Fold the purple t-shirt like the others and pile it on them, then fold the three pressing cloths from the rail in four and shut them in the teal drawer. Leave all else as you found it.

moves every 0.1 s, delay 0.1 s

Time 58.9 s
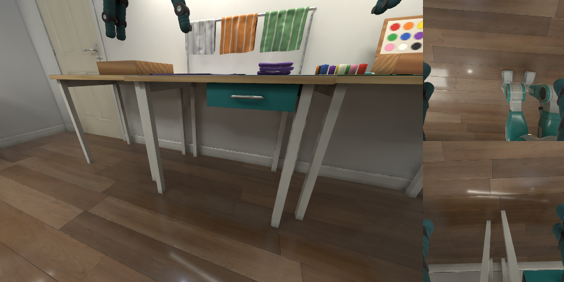C524 R576477308500600501405500532126t500425646i512574647m488574647e623431250 L472482331499600499594500467126t500575645i512426647m488426647e401437313 E519523

hold
R500498500 L500499500
R500495500e501502502 L500495500e500500502
R500490500e502502504 L500489500e501498502
R500486500e501497503 L500486499e501493502
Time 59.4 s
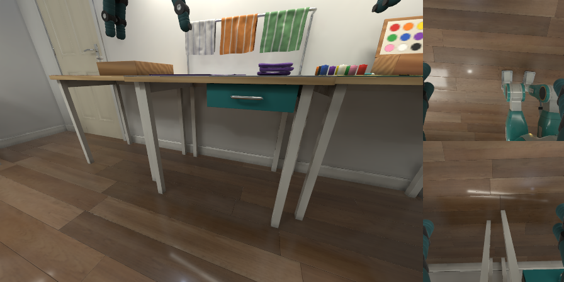C524 R576477308500600501405499532126t500425646i512574647m488574647e624433251 L472481331499600499594500467126t500575645i512426647m488426647e401438314 E519523

R500482499e500492502 L500482499e501489501
R500478499e499489502 L500478500e501486501
R500475500501500500500e498487502 L500475500501500500500e502485501
R500472501e497485502 L500473500e502484501
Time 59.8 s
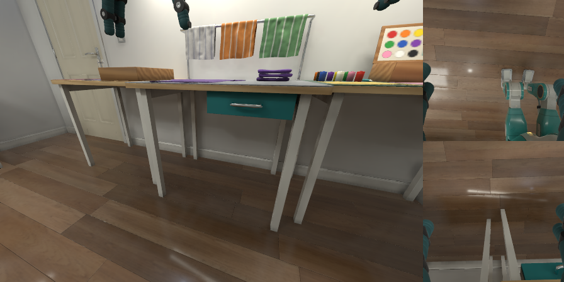C524 R576476307500600501405499532126t500425646i512574647m488574647e623437252 L472480330500600500594500467126t500575645i512426647m488426647e402441314 E519523

R500476500e497485502 L500476500e502484500
R500481500e498486502 L500480500e501485500
R500480500e498485502 L500480500e501484500
R500477500e497482501 L500477500e501481499
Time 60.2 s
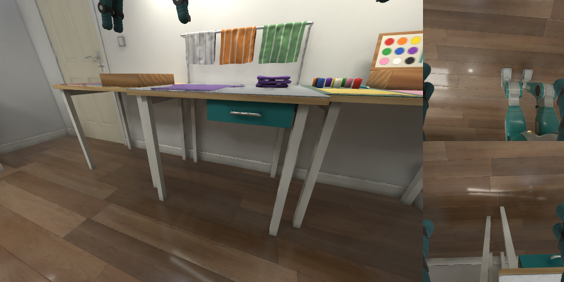C524 R576474307500600502405499532126t500425646i512574647m488574647e622439252 L472479330499600500594501467126t500575645i512426647m488426647e403442314 E519523

R500479500e497483501 L500479500e501483499
R500481500e498485501 L500481500e501485500
R500479500e498483501 L500479500e501483499
R500479500500500499500e498481500 L500479500e501481498
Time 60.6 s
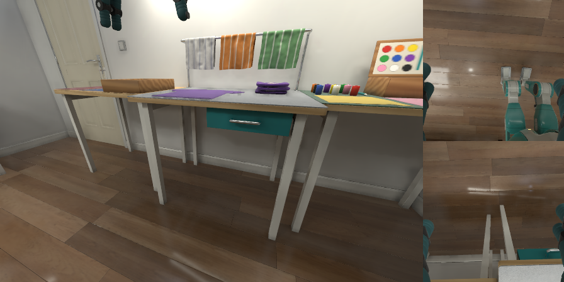C524 R576473306500600502405499532126t500425646i512574647m488574647e621441251 L471478329500600500594500467126t500575645i512426647m488426647e403443313 E519523

R500478500e497481500 L500479500e501481498
R499480500e498483499 L500481500e501483498
R500484500e499486499 L500484500e500485498
R500481500e498484499 L500481500e501483498
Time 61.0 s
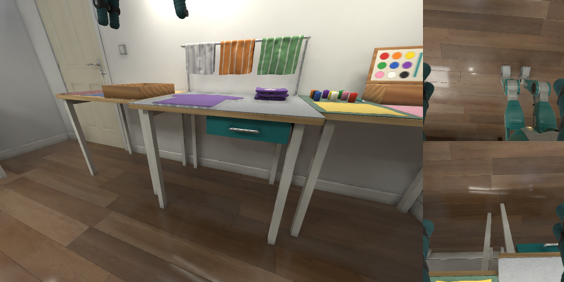C524 R575473305500600502405500532126t500425646i512574647m488574647e620441250 L471478328499600500594501467126t500575645i512426647m488426647e403444311 E519523

R500481499501500500500e498483498 L500480500e500482498
R500478499e498481497 L500478499501500500500e500480497
R500477500e496478497 L500477499e500478496
R500478500e496479497 L500479500e500479496
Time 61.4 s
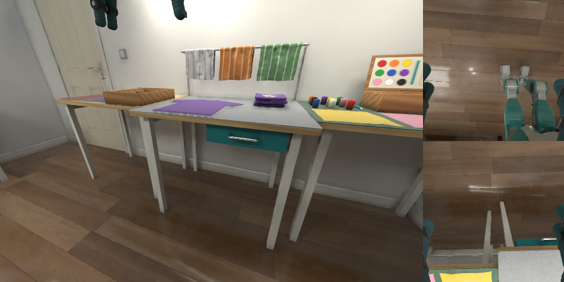C524 R575474304500600503405500532126t500425646i512574647m488574647e618443248 L471479327500600501594501467126t500575645i512426647m488426647e403445309 E519523

R500480499e496479496 L500480500e500478496
R499479500e495479495 L500479500e500479494
R499479500e494480496 L500479499e501479494
R500481500e494481495 L500481500e501481493
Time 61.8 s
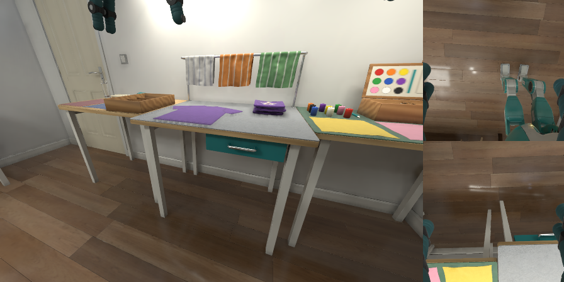C524 R574475302500600503405499532126t500425646i512574647m488574647e615445245 L470480325500600501594501467126t500575645i512426647m488426647e403447305 E519523

R500484500e493483495 L500483500e502482493
R500484500e491484494 L500483501e502482491
R500488501e490485493 L500488501e502483490
R501494501499500500500e491490494 L500494501499500500500e502488491
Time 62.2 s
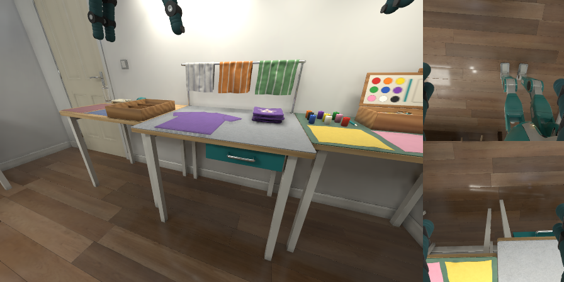C524 R574481302500600503405499532126t500425646i512574647m488574647e611450241 L470486324500600501594501467126t500575645i512426647m488426647e404451300 E519523

R501502501e494501500 L500501501e503498497
R501505502499500501500e498507503 L501504502499500500500e503504501
hold
R500496500
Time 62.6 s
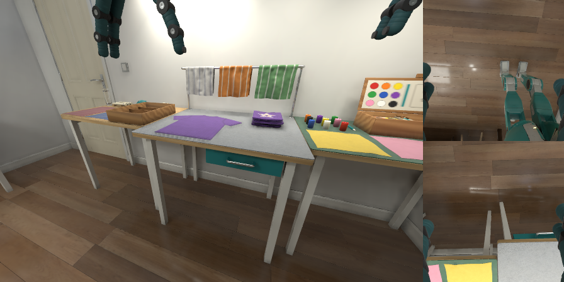C524 R574486302499600500405499532126t500425646i512574647m488574647e609455241 L470490325499600499594500467126t500575645i512426647m488426647e404455300 E519523

hold
L500498499500500500500
E495498
L500499500 E482491
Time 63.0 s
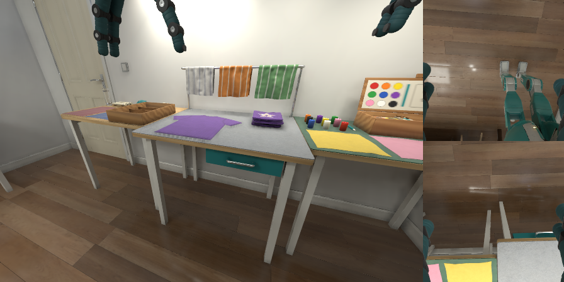C524 R574485302499600501405499532126t500425646i512574647m488574647e609454242 L470490325499600499594500467126t500575645i512426647m488426647e404455299 E519523

E471486
E471486
hold
hold
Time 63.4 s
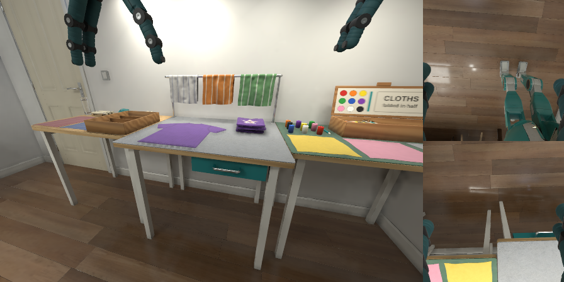C521 R565486310499600501402499521126t500425646i512574647m488574647e607456254 L459491321499600499598500478126t500575645i512426647m488426647e397456288 E513520

hold
hold
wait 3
B501501500
B504503500
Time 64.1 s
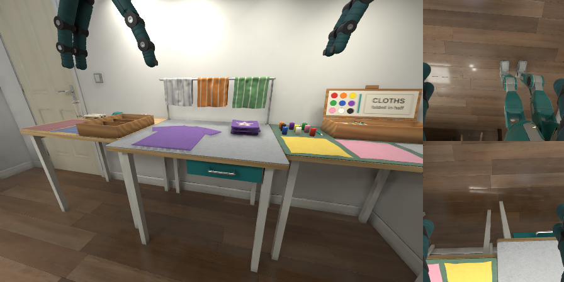C520 R564486311499600501402499520126t500425646i512574647m488574647e607456255 L458491320499600499598500479126t500575645i512426647m488426647e396456287 E512520

B508507500
B512510500
B515513500
B519516500
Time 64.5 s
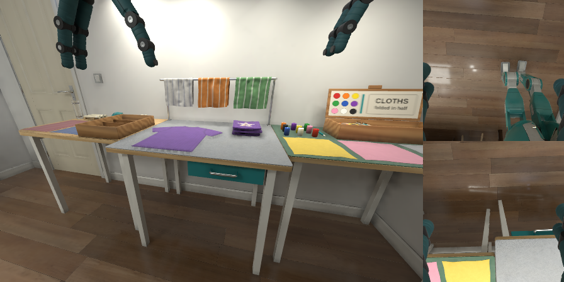C520 R564486311499600501402499520126t500425646i512574647m488574647e607456255 L458491320499600499598500479126t500575645i512426647m488426647e396456287 E512520

L500499500 B522520500
B526523500
B529525500
B532527500
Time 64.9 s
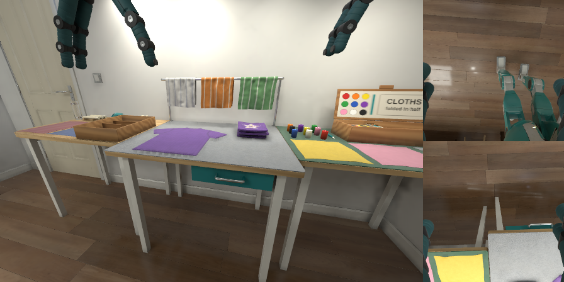C520 R564486310499600501402499520126t500425646i512574647m488574647e607456255 L458491320499600499598500479126t500575645i512426647m488426647e396456287 E512520

B534529500
B536532499
B539534499
B541535500
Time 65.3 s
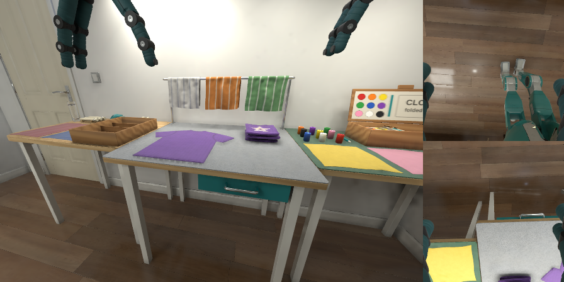C520 R564486310499600501402499520126t500425646i512574647m488574647e607456255 L458491320499600499598500479126t500575645i512426647m488426647e396456287 E512520

B542536500
B544538500
B545539500
B545539500
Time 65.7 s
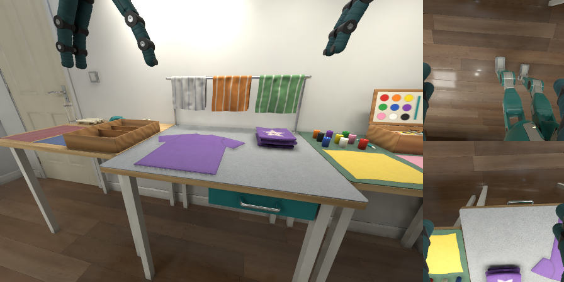C520 R564486310499600501402499520126t500425646i512574647m488574647e607456255 L458491320499600499598500479126t500575645i512426647m488426647e396456287 E512520

B545539500
B546539500
B545539500
B544539500
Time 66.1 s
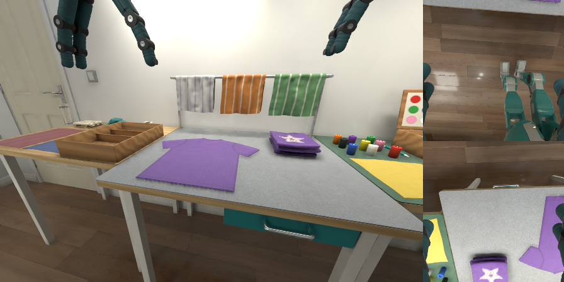C520 R564486310499600501402499520126t500425646i512574647m488574647e607456254 L458491320499600499598500479126t500575645i512426647m488426647e396456287 E512520

B543538499
B543536499
B540534500
B538533500
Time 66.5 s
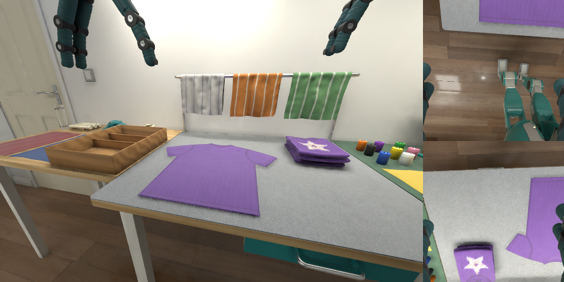C520 R564486310499600501402499520126t500425646i512574647m488574647e607456254 L458491320500600499598500479126t500575645i512426647m488426647e396456287 E512520

B536531500
B534529500
B531527500
B528524500
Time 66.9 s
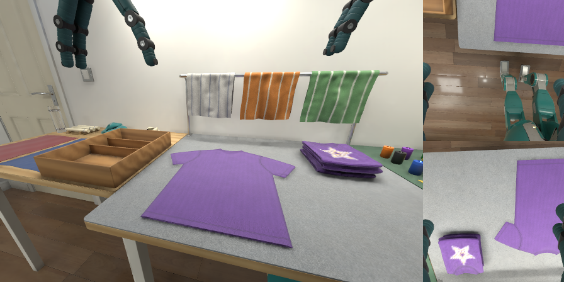C520 R564486310499600501402499520126t500425646i512574647m488574647e607456254 L458491320500600499598500479126t500575645i512426647m488426647e396456287 E512520

B525522500
B521519500
B518516500
B515512500
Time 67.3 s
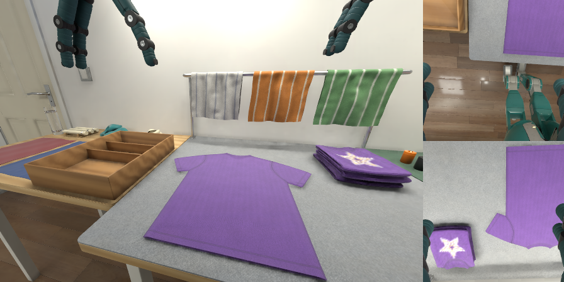C520 R564486310499600501402499520126t500425646i512574647m488574647e607456254 L458491320500600499598500479126t500575645i512426647m488426647e396456287 E512520

B511509500
B507506500
hold
hold
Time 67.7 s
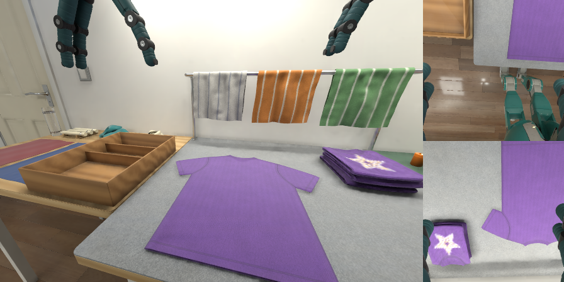C520 R564486310499600501402499520126t500425646i512574647m488574647e607455254 L458491320500600499598500479126t500575645i512426647m488426647e396456287 E512520

hold
hold
hold
hold
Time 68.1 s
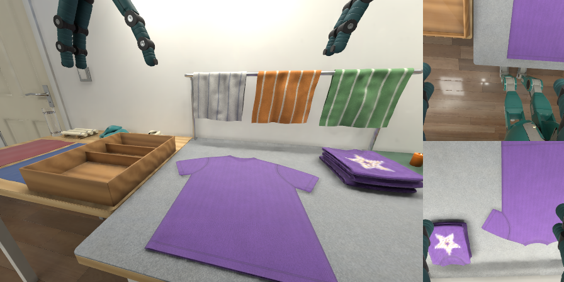C520 R564486310499600501402499520126t500425646i512574647m488574647e607456255 L458491320500600499598500479126t500575645i512426647m488426647e396456287 E512520

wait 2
E495501
E473508
E443517
E416525
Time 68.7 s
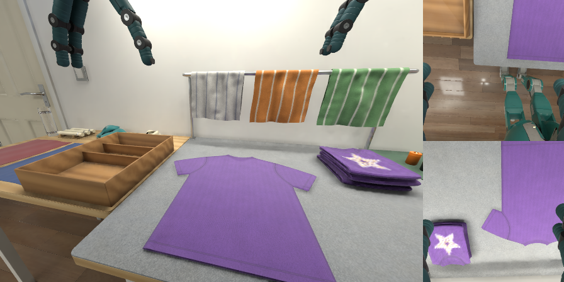C521 R559486314499600501401499515126t500425646i512574647m488574647e605455261 L453491318500600499599500485126t500575645i512426647m488426647e393456281 E509521

E407527
E421523
E450515
hold
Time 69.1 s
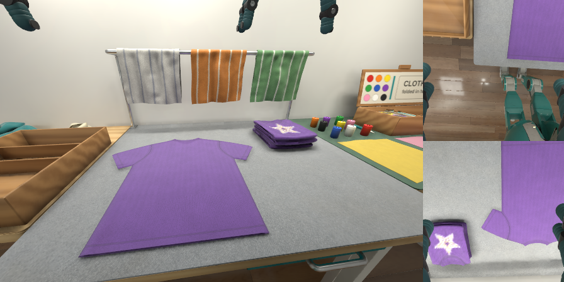C527 R524483329499600501402499479126t500425646i512574647m488574647e586453296 L423488295500600499598500520126t500575645i512426647m488426647e380453240 E488527

hold
hold
hold
hold
hold
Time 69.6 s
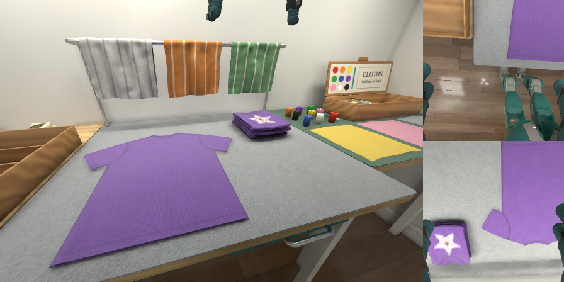C528 R519483331499600500403499474126t500425646i512574647m488574647e582452300 L420488291500600499597500525126t500575645i512426647m488426647e380453234 E485528

B502501500
B511503500
B524507500
B532510500
B528509500
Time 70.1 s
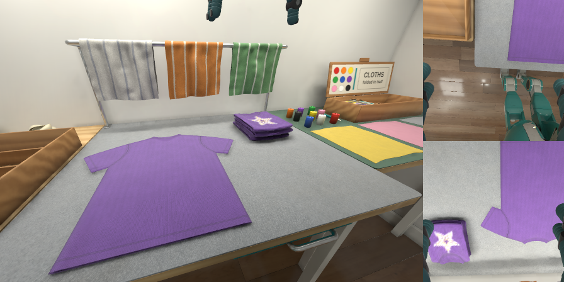C528 R519483330499600501404499474126t500425646i512574647m488574647e581452302 L420487291500600499597500525126t500575645i512426647m488426647e378453236 E485528

B514504500
hold
hold
hold
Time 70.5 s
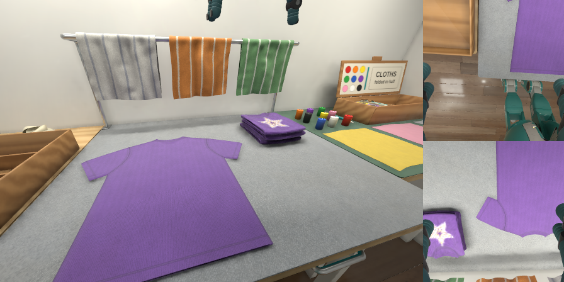C528 R519483330499600501403499474126t500425646i512574647m488574647e582452300 L420487291500600499597500525126t500575645i512426647m488426647e380452234 E485528

hold
hold
hold
hold
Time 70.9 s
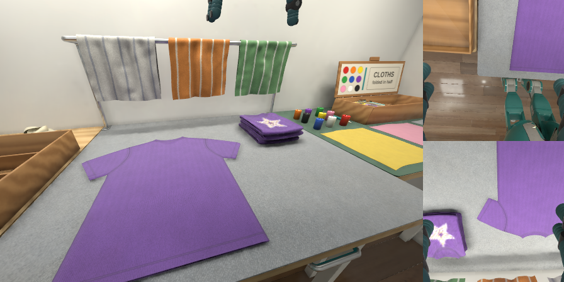C528 R519483331499600500403499474126t500425646i512574647m488574647e582452300 L420488291500600499597500525126t500575645i512426647m488426647e380453233 E485528

hold
hold
hold
R500507501499500500500e498511505 L500507501499500500500e499508504
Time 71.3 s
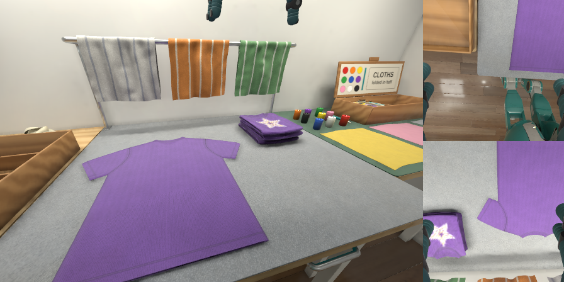C528 R519483331499600500403499474126t500425646i512574647m488574647e582452300 L420488291500600499597500525126t500575645i512426647m488426647e380453233 E485528

R500517502498500500500e497526512 L500516501498500500500e496521509
R499527503498500499500e498538517 L499526502498500499500e492533513
R499528502e501536517 L499527502e491537512
R500525500e504528513 L500525500500500500500e492535511
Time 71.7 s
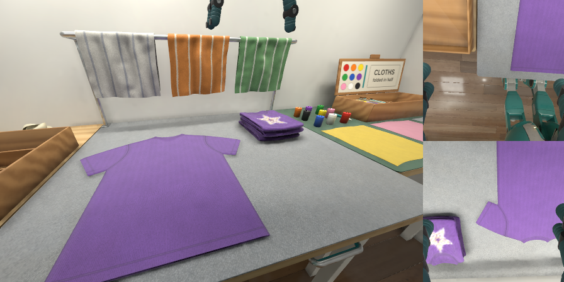C528 R518485332500600498404499474126t500425646i512574647m488574647e582459306 L420490292501600496597500526126t500575645i512426647m488426647e377458238 E485528

R501518498e504521510 L501519499e494530509
R501517498e503519508 L501518498e495528508
R500516499e502518507 L500516499e496526507
R500516500e502517506 L500516500501500500500e496523505
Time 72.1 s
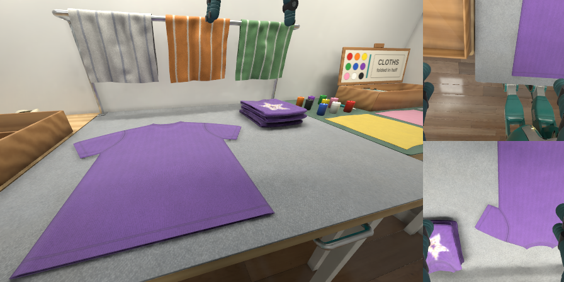C528 R518482333500600499403499474126t500425646i512574647m488574647e583456312 L420487293501600497597500525126t500575645i512426647m488426647e374459243 E485528

R500515499501500500500e502517506 L500516500e497520504
R500516499e502519505 L500516499e497520504
R500514499e501518504 L500515499501500500500e497519503
R500510499501500501500e500516504 L500511499e498517503
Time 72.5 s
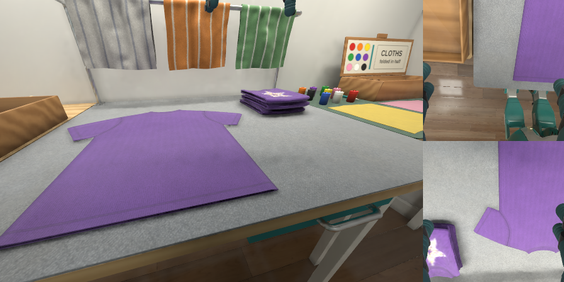C528 R518478334500600500403499474126t500425646i512574647m488574647e583453315 L419483294501600498597500526126t500575645i512426647m488426647e373456246 E485528

R500504499e500510502 L501504499501500500500e500511504
Le500502501
R500499500
hold
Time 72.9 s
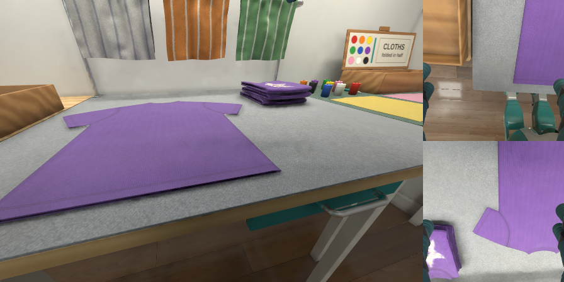C528 R518474334499600501404499474126t500425646i512574647m488574647e583450316 L419479295500600499597500526126t500575645i512426647m488426647e372453247 E485528

hold
R500505503500504500500t500501500i500499500m500499500e502495498 L509504500500504500500t500498500i500502500m500502500e502497504
R500508506500508500500t500510500i500490500m500490500e504492497 L518507500500508501500t500490500i500510500m500510500e504494507
R500509508500510500500t500512500i500488500m500488500e504491497 L522509501500510500500t500488500i500512500m500512500e505493509
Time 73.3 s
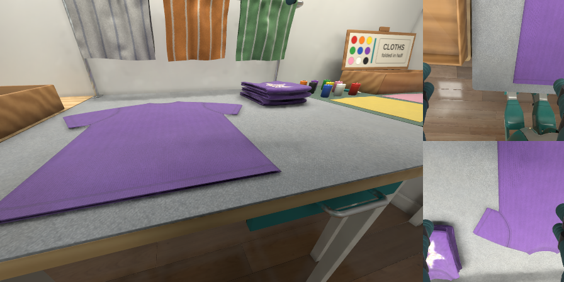C528 R518476335499600501403499478126t500426646i512573647m488573647e584448316 L422480295500600499598500522126t500574646i512427647m488427647e373452249 E485528

R500510508500511500500t500511500i500489500m500489500e503492497 L523509501500511500500t500489500i500511500m500511500e506493510
R500511509500511500500t500508499i500490499m500490499e503492497 L524510501500512500500t500492500i500511500m500511500e508494512
R500511509500511500500t500506500i500489500m500489500e502493497 L525510501500512500500t500494500i500511500m500511500e507492512
R500511510500513500500t500506500i500489500m500489500e501497499 L527510501500512499500t500494500i500511500m500511500e510491512
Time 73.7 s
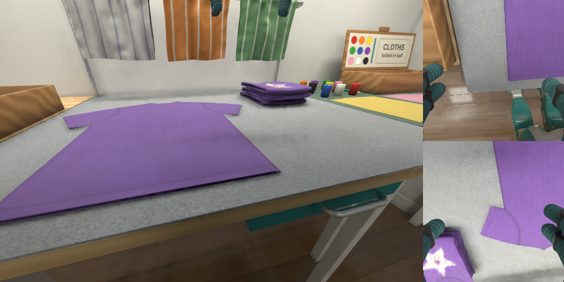C528 R518480339499600501400499494101t500440646i512558647m488558647e585445314 L432484295499600499600501505101t500560646i512442647m488442647e377449254 E485528

R500512510500514500500t500506500i500488500m500488500 L528511501500513499500t500494500i500511500m500511500e512494515
R499513511500514500500t500507500i500489500m500489500 L530512502500514500500t500493500i500511500m500511500e514500520
R499515512500514500500t500508500i500489500m500489500 L532513502500514500500t500493500i500511500m500511500e517504524
R499514512500515500500t500508500i500488500m500488500 L535512502500515500500t500492500i500511500m500511500
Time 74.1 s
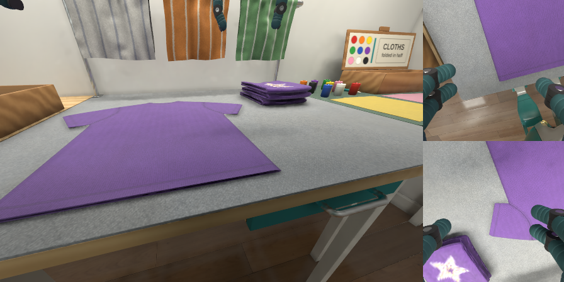C528 R518485343500600500401500515080t500447646i512544647m488544647e584446315 L444489296499600499599501485080t500553646i512455647m488455647e383448262 E485528

R500516512500516500500t500509500i500490500m500490500 L536513501500516500500t500491500i500510500m500510500
R500515513501517500500t500509500i500495500m500495500 L536514501500517499500t500491500i500505500m500505500
R500516513501518500500t500509500i500497500m500497500 L537514501500518499500t500491500i500504500m500504500
R499516514500518500500t500510500 L538514502500518500500t500491500
